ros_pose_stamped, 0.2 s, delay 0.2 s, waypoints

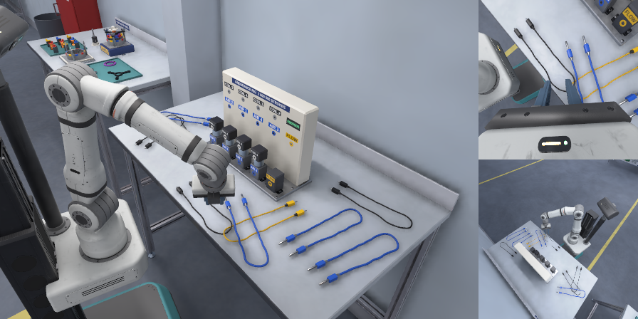R 375 -197 115, 16 39 -91, 91 -41 -1, 29. Base. Camera 84 -912 811, 37 72 -58, 89 -46 0
pose: {position: {x: 0.3748, y: -0.1972, z: 0.1146}, orientation: {x: -0.820, y: -0.531, z: -0.177, w: 0.121}}
gripper: {position: 0.0287}
base: {forward: 0.0000, left: 0.0000, turn_left: 0.000}

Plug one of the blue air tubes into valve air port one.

pose: {position: {x: 0.4314, y: -0.1520, z: 0.0795}, orientation: {x: -0.753, y: -0.607, z: -0.199, w: 0.159}}
